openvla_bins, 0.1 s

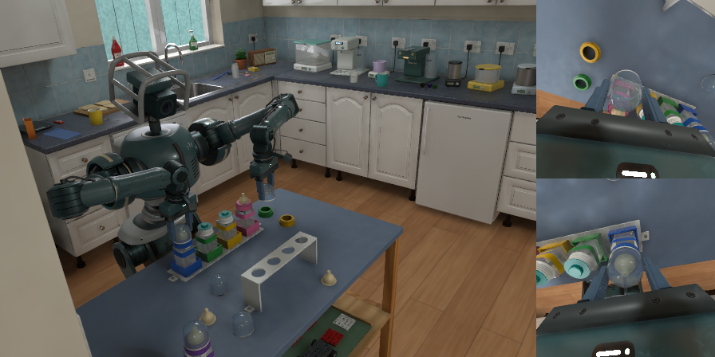R -271 166 1382, -2 88 48, -62 37 -69, 58. L -6 48 1516, 7 90 42, -50 40 -77, 54. Base. Camera 867, -6 -90 -42

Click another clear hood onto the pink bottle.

128 129 128 129 137 133 127 114 119 132 126 118 124 118 128 128 128
